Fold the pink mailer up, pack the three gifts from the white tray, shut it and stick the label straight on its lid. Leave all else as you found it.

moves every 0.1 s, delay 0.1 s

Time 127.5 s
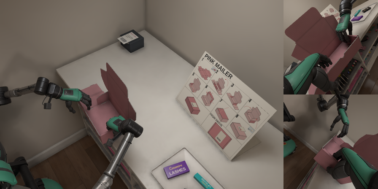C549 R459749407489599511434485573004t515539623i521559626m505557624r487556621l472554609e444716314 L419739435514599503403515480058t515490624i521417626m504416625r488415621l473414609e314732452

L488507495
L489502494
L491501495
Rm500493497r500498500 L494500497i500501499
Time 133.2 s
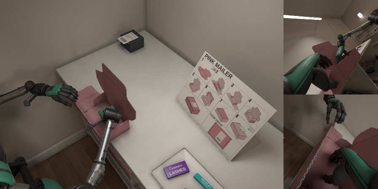C549 R450753425509599507448498585051t515513625i521578625m504580625r487580622l473582610e442717322 L405740448577561480441579515051t515486624i521420625m504420625r488419621l473417609e279739431

Ri501506501
hold
hold
Rt502502501 L507501504500502501500
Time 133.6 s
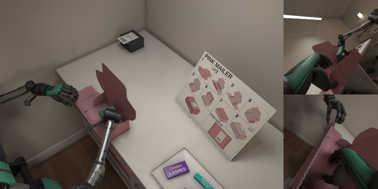C549 R450753425508599508448498585051t515514624i521579625m504580625r487580622l473582610e442717322 L405740448577561480441579515051t515486624i521420625m504420625r488419621l473417609e279739432

Ri501506501 L513501507500504501500
L522502511500507500500
Rt502501500i501507500 L528503512499511500500
L532502510499515501500
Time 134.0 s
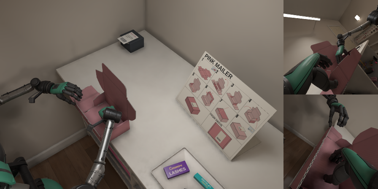C549 R450753425509599507448498585050t515514625i521579626m504580625r487580622l473582610e443717322 L411740450575561474442579520051t515487624i521420625m504419625r488419621l473417609e285740435

L532501505500517501500
L531500497500518500500t499500500
L528500490500518500500e544493515
Ri501507501 L523500483500518500500e539492511
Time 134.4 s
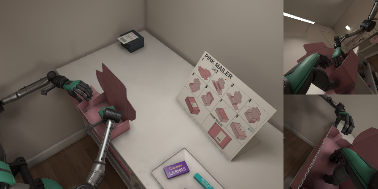C549 R450753425509599507448498585051t515514624i521579625m504580625r487580622l473582610e443717322 L423740449566561456449579534052t516487624i521420625m504419625r488419621l473417609e305740443

Ri501508501 L518501478500518500500t498499500
L512501475500518500500
L507501474500517501500t499498500
L501501476500515501500
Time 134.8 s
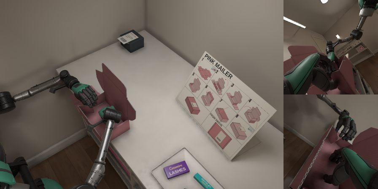C549 R451753425508599508448498585051t515514624i521579625m504580625r487580622l473582610e442717322 L428740439552562441459579547053t514488624i521420625m504419625r488419621l473417609e320737446

L497502479499513500500t501498500
L496502485499510500500
Rt501500500i500508500 L497502490500507500500
L499501496t502498500
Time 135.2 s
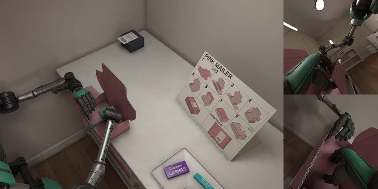C549 R451753425508599508448498585051t515514624i521579625m504580625r487580622l473582610e442717322 L426740430541562433468579553051t513487624i521420625m504419625r488419621l473417609e325736446

Ri500509500
L501501501499500501500
Lt503499500
hold
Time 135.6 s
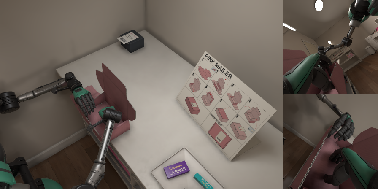C549 R450753425508599507448498585051t515514624i521579625m504580625r487580622l473582610e442717322 L426740429540562432468579553051t513486624i521420625m504419625r488419621l473417609e326736446

hold
Ri501509501 L503501505500498500500t504499500
L505501510500494500500
L506501519499489500500
Rt502500501 L505501526499485500500
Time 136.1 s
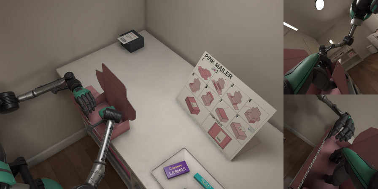C549 R451753424508599508448498585051t515514624i521579625m504580625r487580622l473582610e442717322 L427740432544562435466579552051t516486624i521420625m504419625r488419621l473417609e325736446

L500501531500482500500
L494502533500481500500e470503501
Rt501499501 L485501534500481501500t499500500
L478501535501481502500t498501500
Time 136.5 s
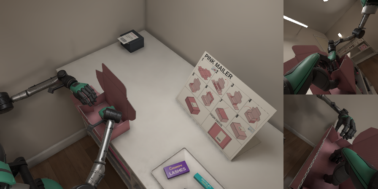C549 R451753424509599507448498585050t515514625i521580625m504580625r487580622l473582610e442717322 L426740444559561447454579541051t517486624i521420625m504419625r488419621l473417609e317737446

Ri500510501 L471502536502481503500
L467502536502481503500
L467504534502481503500
Rt502498500 L469506531502481504500e457492493
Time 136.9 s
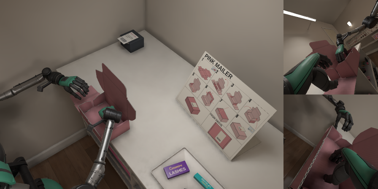C549 R450753424508599507448498585050t515514625i521579626m504580625r487580622l473582610e442717322 L414740460568565467442576528051t515487624i521420625m504419625r488419621l473417609e299737445

Ri501511500 L472510528501481504500e461492491
L474513525501482503500e465494487
Rt502498500 L477516521500482503500
L480517519500483502500
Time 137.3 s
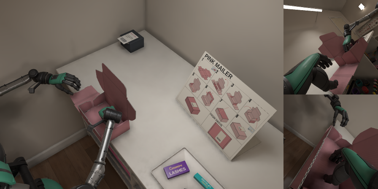C549 R450753424508599508448498585050t515514625i521579626m504580625r487580622l473582610e442717322 L402745471572569487433573512051t515487624i521420625m504419625r488419621l473417609e283734441

L487520513500486502500
Ri501511500 L496522506500490502500t500499500r500501500l500501500
Rt502498500i501512499 L508517497500495501500m500501500
L516507490500499501500m500500501r500502500l500501500
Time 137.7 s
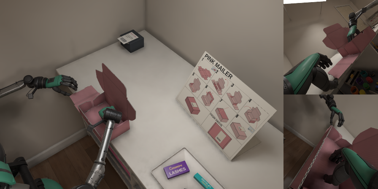C549 R451753425508599508448498585051t515514624i521579626m504580625r487580622l473582610e442717322 L397752476571570500430571500051t515486624i521420625m504420625r488419621l473417609e276735435

L518489488500505501500t500495500i500503500m500501500
L516474488500510501500t500490499i500505500m500503499r500506500l500505500e505485524
Ri501507501 L514464489500514502500t501484498i500508499m500504499e508482529
L515462490500516502500t501488498e515484529
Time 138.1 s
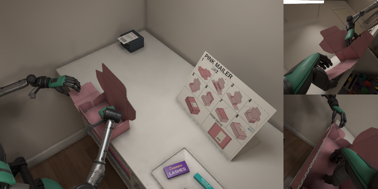C549 R451753425509599507448498585053t515514624i521583625m504580625r487580622l473582610e443717322 L403746470570571494429570506043t515481624i521424625m504422625r488423622l473421609e278733439

Ri500506501 L519464491500518502500t499505501i500498501m500500501r500498500l500498500
L523467490500519502500t499510502i500496501m500500501r500498500l500499500
Ri500506500 L527470487500519502500t499511501l500499500
Ri501505500 L530474484500519502500i500501500m500502500r500501500l500501500
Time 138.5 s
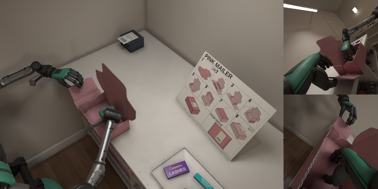C549 R450753425508599508448498585053t515513624i521582625m504580625r487580622l473582610e442717322 L410731465564573477431568525045t515484625i521424626m504423626r488423621l473421609e287728451

L532479481500519502500t501500500i500501500
Rt502499501i501504501 L532483479501519502500t500499500i500502500m500503500r500502500l500501500
L530489476501519502500t501488499i500505499m500503499r500506500l500506500
L528494475501518502500t502476496i500510498m500505498
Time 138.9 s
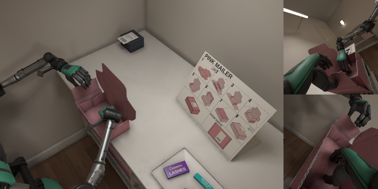C549 R450753425508599508448498585053t515513624i521582625m504580625r487580622l473582610e442717322 L422722455553576462439566544047t515488625i521425626m504425626r488425622l473422609e307726457

Ri500504501 L526500475501514502500t501483498i500506499m500502499
L524505475502510503500t500493499m500503500r500504500l500504500
Rt502500501i500503500 L521513477503506503500t499509502i500495501m500499501r500497500l500497500
L519518479503502503500t499510502i500495501e513500496
